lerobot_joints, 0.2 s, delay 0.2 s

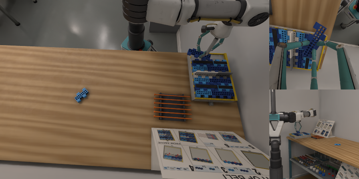R joints 101 49 -100 83 -85 88 113, 588 -259 116, 0 -1 -100, -17 99 -1, 24, tips 0 -24 198, 13 8 199, -14 8 199. Torso joints 344. Base. Camera 511 -807 682, -19 28 -94, 84 55 0
{"j1.pos": 101.3, "j2.pos": 49.1, "j3.pos": -99.6, "j4.pos": 82.7, "j5.pos": -84.6, "j6.pos": 88.4, "j7.pos": 113.4, "grip.pos": 14, "thumb_x.pos": 0.0, "thumb_y.pos": -23.8, "thumb_z.pos": 198.4, "index_x.pos": 13.0, "index_y.pos": 7.9, "index_z.pos": 199.1, "middle_x.pos": -13.8, "middle_y.pos": 7.6, "middle_z.pos": 198.7, "t1.pos": 344.5, "forward.pos": 0.0, "left.pos": 0.0, "turn_left.pos": 0.0}

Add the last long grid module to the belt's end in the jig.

{"j1.pos": 98.3, "j2.pos": 32.5, "j3.pos": -97.9, "j4.pos": 64.7, "j5.pos": -84.2, "j6.pos": 87.6, "j7.pos": 94.7, "grip.pos": 5, "thumb_x.pos": 0.0, "thumb_y.pos": -13.5, "thumb_z.pos": 195.5, "index_x.pos": -1.8, "index_y.pos": -0.9, "index_z.pos": 193.0, "middle_x.pos": 1.7, "middle_y.pos": 0.1, "middle_z.pos": 193.3, "t1.pos": 344.5, "forward.pos": 0.0, "left.pos": -0.1, "turn_left.pos": 0.0}
